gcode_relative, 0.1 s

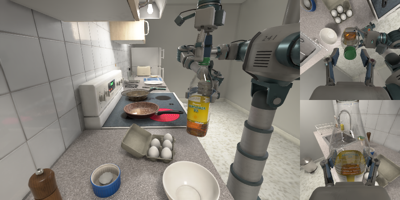R 377 214 253, 50 86 -11, 87 -50 0, 74. L 376 202 384, 0 0 -100, -56 -83 0, 62. Base. Camera 508 686 394, 9 -95 -31, -100 -9 -1

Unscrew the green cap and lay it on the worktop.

T1 G91 G1 X0.0 Y0.0 Z0.0 A0.0 B0.0 C0.0 S73.0
